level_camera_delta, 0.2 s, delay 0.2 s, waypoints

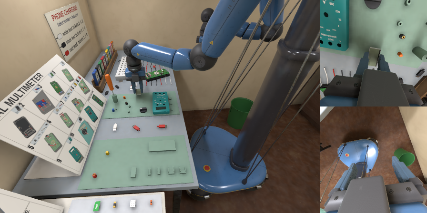R 255 410 974, 0 100 0, 36 -1 93, 94. L -136 469 690, 0 100 0, -100 0 -7, 27. Base. Camera 509, -3 65 76, 100 4 0

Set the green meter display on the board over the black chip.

R500500500 L508480540500492500496 B500500500
